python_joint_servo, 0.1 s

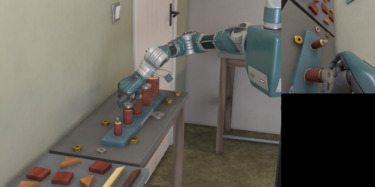R joints 51 67 -58 123 44 -67 20, 518 -236 91, 17 -32 -93, 87 49 -1, 20, tips 17 23 106, 17 71 108, 6 44 66, -10 42 58, -21 41 53. Torso joints 667. Base. Camera 896 1414 752, -24 -91 -34, -97 25 0
arm.servo_j([0.892, 1.164, -1.006, 2.139, 0.763, -1.173, 0.347])
arm.gripper.move(0.020)
arm.move_thumb(0.017, 0.023, 0.106)
arm.move_index(0.017, 0.071, 0.108)
arm.move_middle(0.006, 0.044, 0.066)
arm.move_ring(-0.010, 0.042, 0.058)
arm.move_little(-0.021, 0.041, 0.053)
torso.move(0.667)
base.move(0.000, 0.000, 0.000)

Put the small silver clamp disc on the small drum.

arm.servo_j([0.881, 1.162, -1.011, 2.134, 0.749, -1.160, 0.350])
arm.gripper.move(0.016)
arm.move_thumb(0.017, 0.025, 0.105)
arm.move_index(0.017, 0.067, 0.106)
arm.move_middle(0.006, 0.044, 0.067)
arm.move_little(-0.021, 0.041, 0.052)
